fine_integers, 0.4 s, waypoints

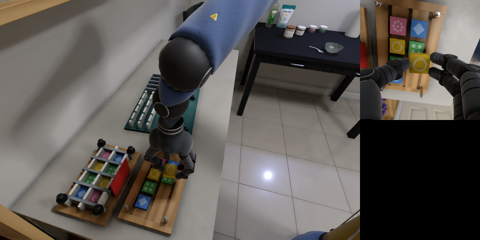R 353 -842 109, 0 -1 -100, -45 90 -1, 34, tips 0 -29 176, 15 27 177, -15 27 178. Base. Camera 598 -643 623, -58 -41 -70, -60 80 3
35311,-84160,10863,7184,-30547,119,3378,0,-2924,17590,1517,2713,17736,-1517,2696,17765,0,0,0

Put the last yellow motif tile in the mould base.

38759,-81859,9096,5774,-30808,8,1921,0,-2146,17348,1517,2109,17592,-1517,1998,17605,-3,-10,-2
